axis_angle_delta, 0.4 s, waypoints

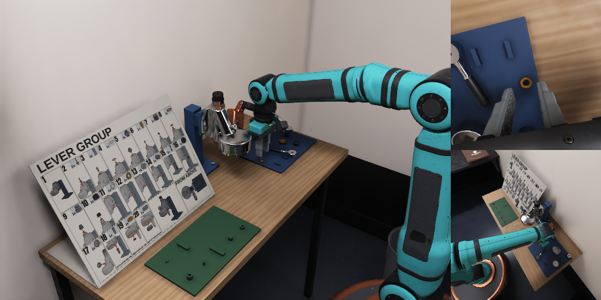R 633 106 51, 0 0 -100, -35 94 0, 31. Base. Camera -399 919 906, 70 -45 -55, -55 -84 -1

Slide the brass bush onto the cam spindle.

position: 0.0 0.1 -3.0; rotation: 0.13 0.95 0.29 0.2
base: 0.0 0.0 0.0
